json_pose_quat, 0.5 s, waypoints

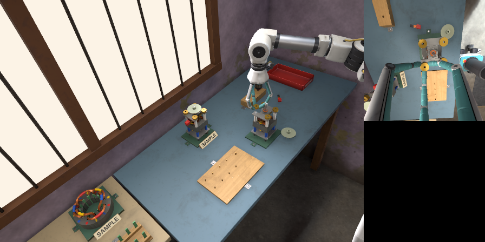R 597 -290 198, 1 1 -100, -82 58 0, 19, tips 0 -15 198, 14 8 199, -14 8 199. Base. Camera 95 497 1004, 59 -43 -68, -69 -71 -15
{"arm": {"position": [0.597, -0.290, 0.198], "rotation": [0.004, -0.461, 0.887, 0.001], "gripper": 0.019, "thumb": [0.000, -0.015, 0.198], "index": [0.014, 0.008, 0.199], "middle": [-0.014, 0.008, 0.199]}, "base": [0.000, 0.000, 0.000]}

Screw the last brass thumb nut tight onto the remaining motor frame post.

{"arm": {"position": [0.597, -0.292, 0.190], "rotation": [0.002, -0.461, 0.888, -0.001], "gripper": 0.005, "thumb": [0.000, -0.006, 0.195], "index": [-0.003, -0.002, 0.192], "middle": [0.002, 0.001, 0.193]}}
